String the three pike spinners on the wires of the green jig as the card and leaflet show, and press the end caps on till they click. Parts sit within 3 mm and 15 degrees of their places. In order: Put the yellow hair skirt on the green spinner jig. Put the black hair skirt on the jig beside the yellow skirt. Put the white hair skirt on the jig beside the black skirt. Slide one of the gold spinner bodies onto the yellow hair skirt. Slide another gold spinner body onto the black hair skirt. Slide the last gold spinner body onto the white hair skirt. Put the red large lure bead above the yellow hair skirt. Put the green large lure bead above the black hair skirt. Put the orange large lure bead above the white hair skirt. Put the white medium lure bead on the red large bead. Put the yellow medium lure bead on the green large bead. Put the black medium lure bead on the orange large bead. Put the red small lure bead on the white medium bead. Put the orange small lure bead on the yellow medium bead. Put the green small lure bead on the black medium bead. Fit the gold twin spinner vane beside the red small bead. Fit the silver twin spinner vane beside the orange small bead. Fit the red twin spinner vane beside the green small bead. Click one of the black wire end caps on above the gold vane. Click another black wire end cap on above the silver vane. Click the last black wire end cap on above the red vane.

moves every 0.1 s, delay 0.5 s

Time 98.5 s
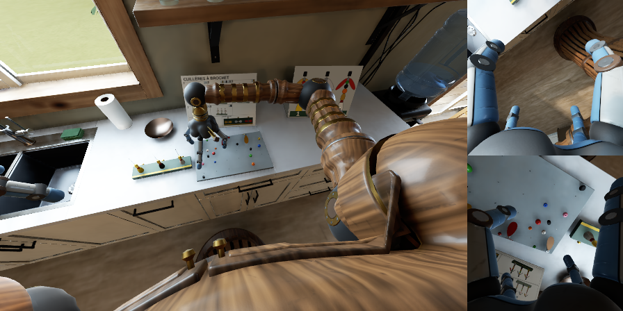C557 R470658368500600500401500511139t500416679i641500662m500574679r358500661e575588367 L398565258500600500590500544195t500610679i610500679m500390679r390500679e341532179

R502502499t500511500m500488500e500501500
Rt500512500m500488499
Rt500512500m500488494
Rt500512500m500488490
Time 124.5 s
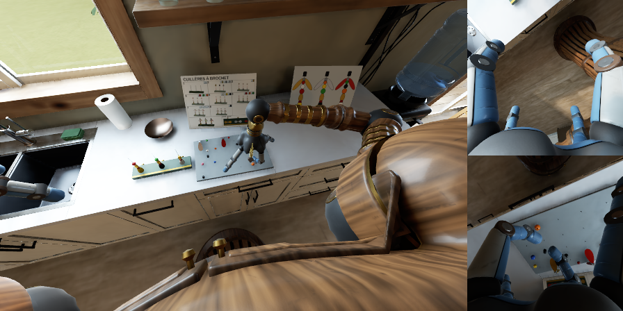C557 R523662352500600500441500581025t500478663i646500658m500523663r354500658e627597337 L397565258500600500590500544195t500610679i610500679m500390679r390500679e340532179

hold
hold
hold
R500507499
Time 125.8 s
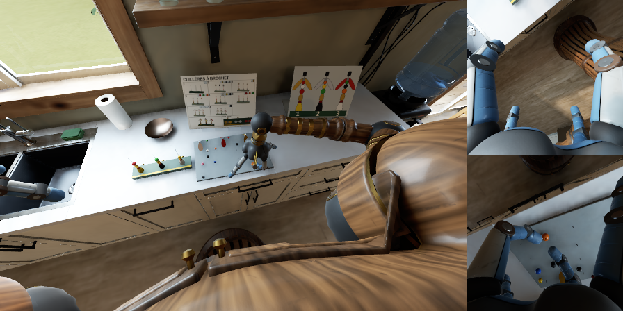C557 R527678352500600500442500581025t500478663i646500658m500523663r354500658e629604333 L397565258500600500590500544195t500610679i610500679m500390679r390500679e340532179

hold
Rt500499501
hold
hold
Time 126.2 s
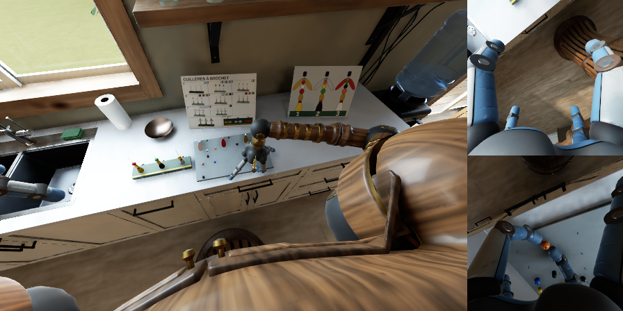C557 R527683352500600500442500581024t500478662i646500658m500522662r354500658e628607332 L397565258500600500590500544195t500610679i610500679m500390679r390500679e341532180

Rt500504501m500496501
hold
Rt500504501m500496501
Rt500504500m500496500
Rt500502500m500499500
Rt500501499m500498498r501500501
Rt500502498i496500504m500495497r506500505
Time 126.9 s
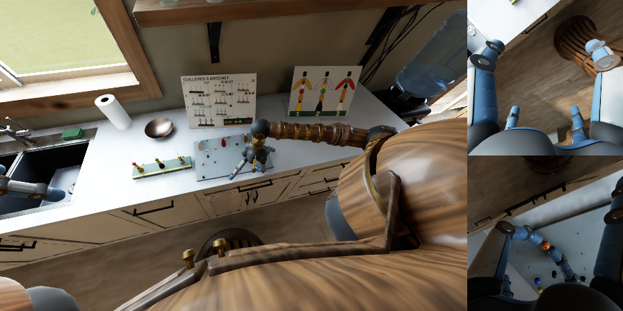C557 R527683352500600500442500581018t500481662i646500658m500519662r354500658e628607332 L397565258500600500590500544195t500610679i610500679m500390679r390500679e340532180

Ri492500507m500494497r508500506
R501499499i491500508r508500506
R501495499i490500508r508500506
R501492499t500503498i491500506r508500505
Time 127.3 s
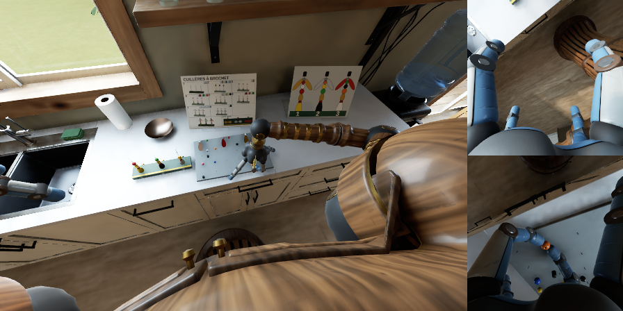C557 R527683352500600500442500581015t500484662i646500658m500518662r354500658e628607332 L397565258500600500590500544195t500610679i610500679m500390679r390500679e341532180

R500490499i493500505r508500505
R500486499r508500505e500491505
R500480499i494500503r507500504
R496474500i496500502r507500504
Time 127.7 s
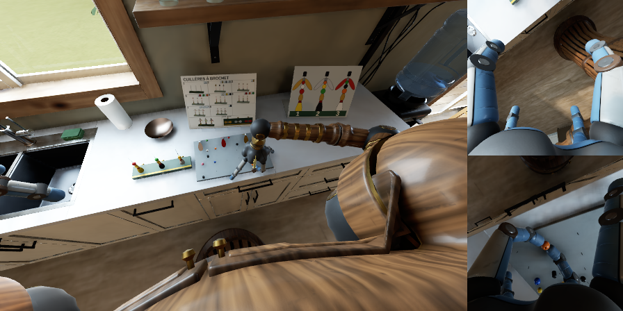C557 R527683352500600500442500581013t500483662i637500666m500516662r363500664e629606331 L397565258500600500590500544195t500610679i610500679m500390679r390500679e341532179

R487471499i497500502r507500504
R474472500500499500500i495500503
R460478501500498500500r505500503e462496534
R451483501500498500500i498500501r505500503e452496538
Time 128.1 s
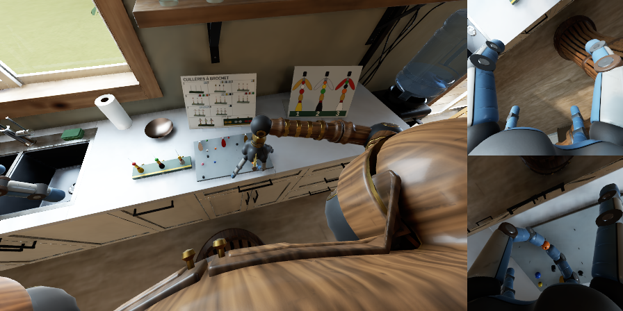C557 R526677352500600500442500581013t500484662i629500671m500516662r373500670e629603333 L397565258500600500590500544195t500610679i610500679m500390679r390500679e340532179

R449485500500498500500i499500500r505500503e448497535
R449485499500498500500e447497531
R449484499500498500500i498500501e446495528
R449484500i497500501e446494524
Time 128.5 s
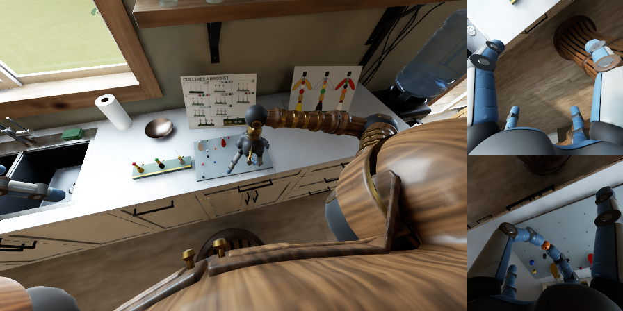C557 R515665352500600500441500581013t500484662i623500674m500516662r379500674e619600344 L397565258500600500590500544195t500610679i610500679m500390679r390500679e340532180

R450484500500498501500e447493520
R450484500e448492517
R449484500501498501500i496500501e448491514
R450485500e447491510
